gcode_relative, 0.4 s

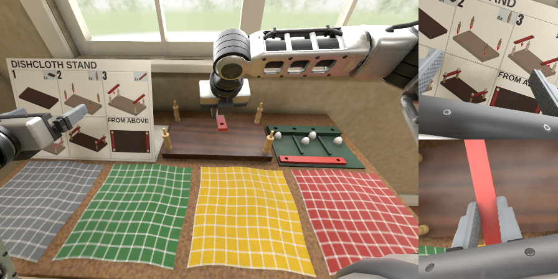R 494 -180 145, 48 -12 -87, -23 -97 1, 23. L 507 202 216, 96 -17 -21, -18 -98 0, 110. Base. Head -18 42. Camera 120 -26 407, 71 -23 -67, -31 -95 0

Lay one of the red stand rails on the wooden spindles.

T1 G91 G1 X31.8 Y66.9 Z-3.9 A0.1 B0.2 C-6.4 S0.0
